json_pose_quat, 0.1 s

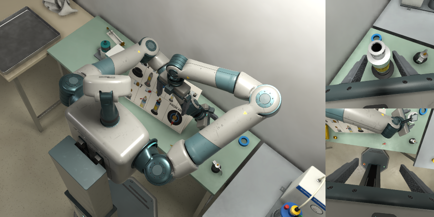R 360 -46 466, 0 0 -100, 0 -100 0, 128. L 588 -218 129, 39 -57 -72, -82 -57 0, 78. Base. Camera -309 -488 1761, 41 30 -86, 67 -74 7
{"right": {"position": [0.360, -0.046, 0.466], "rotation": [0.000, 1.000, 0.000, -0.001], "gripper": 0.128}, "left": {"position": [0.588, -0.218, 0.129], "rotation": [0.173, 0.821, -0.432, 0.332], "gripper": 0.078}, "base": [0.000, 0.000, 0.000]}

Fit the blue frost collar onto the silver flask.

{"right": {"position": [0.360, -0.046, 0.467]}, "left": {"position": [0.571, -0.194, 0.161]}}
